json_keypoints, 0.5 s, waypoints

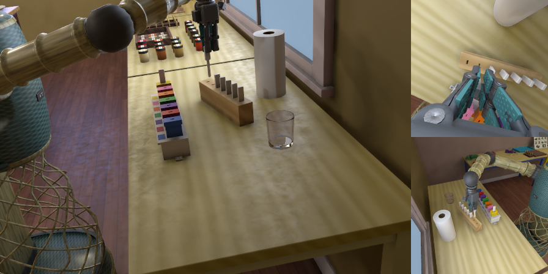R 800 91 215, 0 0 -100, 40 -92 0, 10. Camera 802 -1383 604, -3 89 -45, 99 -2 -11
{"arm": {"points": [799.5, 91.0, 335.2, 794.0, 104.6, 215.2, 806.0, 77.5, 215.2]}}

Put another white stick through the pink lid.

{"arm": {"points": [709.0, 42.4, 372.5, 705.2, 55.1, 252.5, 712.3, 28.9, 252.5]}}
